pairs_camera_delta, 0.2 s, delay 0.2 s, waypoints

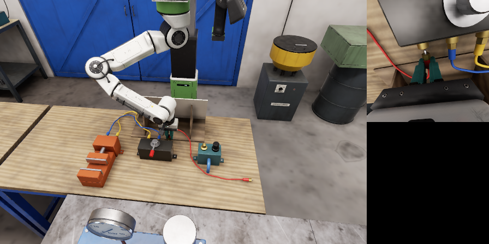R -74 76 1158, 1 67 74, -99 -7 8, 14. Base. Camera 900, -1 -73 -68

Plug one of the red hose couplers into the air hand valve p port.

position x=+0 y=+4 z=-4 grip=-14 | base forward=+0 left=+0 turn_left=+0.0
